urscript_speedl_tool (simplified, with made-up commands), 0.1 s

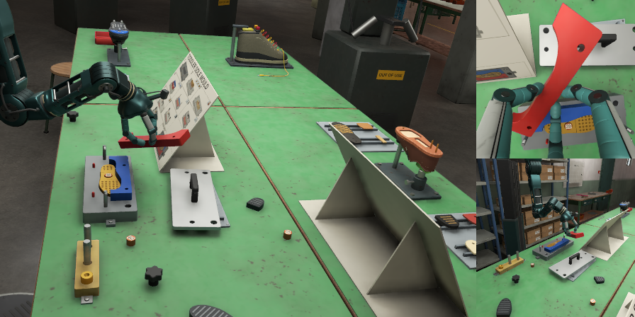R -196 600 1285, 36 93 5, -34 19 -92, 29, tips 0 -31 153, 16 9 149, -16 9 149. Base. Camera 746, 5 44 90, 99 -11 0

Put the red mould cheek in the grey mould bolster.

speedl(in_tool([0.000, 0.000, 0.000, 0.00, 0.00, 0.00]), a=5)
rq_move(231)
set_thumb([0.000, 0.000, 0.000])
set_index([0.000, 0.000, 0.000])
set_middle([0.000, 0.000, 0.000])
set_base([-0.027, 0.000, -0.39])
